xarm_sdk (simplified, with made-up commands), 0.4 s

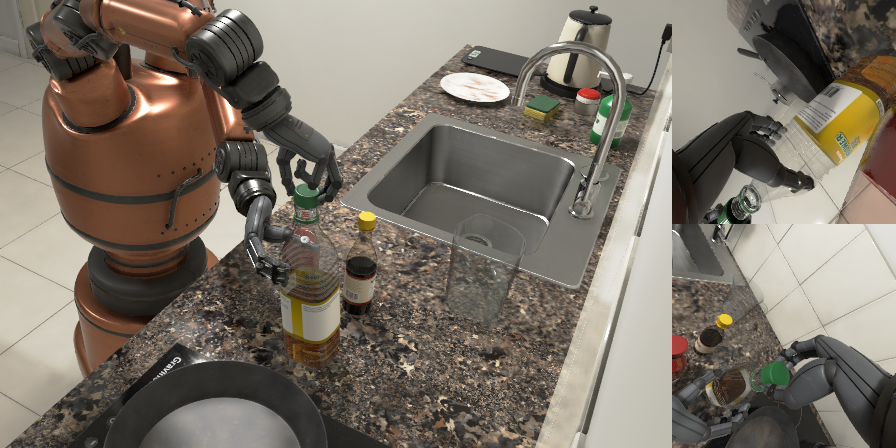R 661 -362 296, 0 -1 -100, 95 30 0, 28, tips 12 20 104, 20 60 105, 4 61 105, -8 36 46. L 652 -361 168, 98 -4 -17, 6 99 10, 66, tips 12 0 105, 17 -78 106, 3 -78 105, -11 -76 102. Camera 1019 -1023 780, -35 74 -58, 88 47 7
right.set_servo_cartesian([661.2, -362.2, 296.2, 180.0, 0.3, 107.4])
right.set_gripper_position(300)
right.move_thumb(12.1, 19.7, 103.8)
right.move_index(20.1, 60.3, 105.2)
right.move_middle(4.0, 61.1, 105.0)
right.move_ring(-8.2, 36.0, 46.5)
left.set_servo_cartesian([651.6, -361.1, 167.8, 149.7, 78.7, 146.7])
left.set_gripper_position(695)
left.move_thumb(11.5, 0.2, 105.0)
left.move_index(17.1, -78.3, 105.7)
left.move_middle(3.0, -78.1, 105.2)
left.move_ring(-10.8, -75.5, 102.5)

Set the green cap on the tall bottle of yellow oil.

right.set_servo_cartesian([662.1, -362.3, 283.7, 180.0, 0.3, 107.4])
right.set_gripper_position(141)
right.move_thumb(16.0, 45.7, 94.8)
right.move_index(18.1, 46.3, 102.2)
right.move_middle(5.2, 47.4, 100.7)
right.move_ring(-8.2, 35.6, 46.8)
left.set_servo_cartesian([651.5, -361.6, 167.2, 150.6, 78.6, 147.5])
left.set_gripper_position(534)
left.move_thumb(16.5, -27.8, 104.0)
left.move_index(16.1, -64.3, 105.7)
left.move_middle(3.3, -71.4, 105.1)
left.move_ring(-10.5, -71.0, 102.8)
